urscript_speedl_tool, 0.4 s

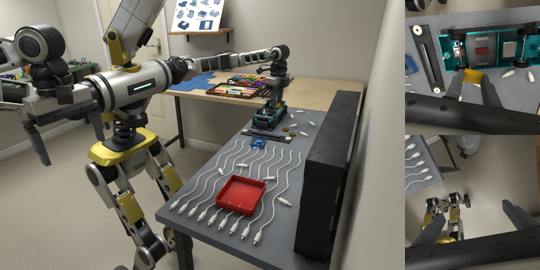R -289 252 483, 0 100 0, -63 0 -78, 110. L 297 403 1078, 0 100 0, 75 0 66, 32. Base. Camera 510, -3 45 89, 100 7 0

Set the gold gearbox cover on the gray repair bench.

speedl(in_tool([0.000, 0.000, 0.000, 0.00, 0.00, 0.00]), a=5) # right
rq_move(0) # right
speedl(in_tool([-0.198, -0.044, 0.059, 0.00, 0.02, 1.40]), a=5) # left
rq_move(194) # left
set_base([0.000, 0.000, 0.000])
